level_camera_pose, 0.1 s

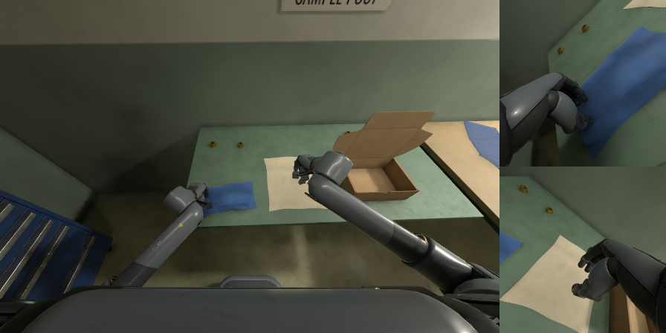R 195 534 371, -2 100 1, -1 -1 100, 36, tips 17 21 123, 26 73 124, 6 73 125, -15 74 120. L -204 673 335, 0 100 -3, 0 -3 -100, 31, tips 16 -24 123, 26 -71 124, 6 -73 124, -15 -70 121. Base. Head 0 52. Camera 691, 0 79 62, 100 0 0
R549634343498600501499499600036t500500500i500500500m500500500r500500500 L449668334500600497500497400031t500500500i500500500m500500500r500500500 B500500500 E500500

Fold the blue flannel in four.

L449668333500600497500497400045t500506500i501492500m500492500r500495500
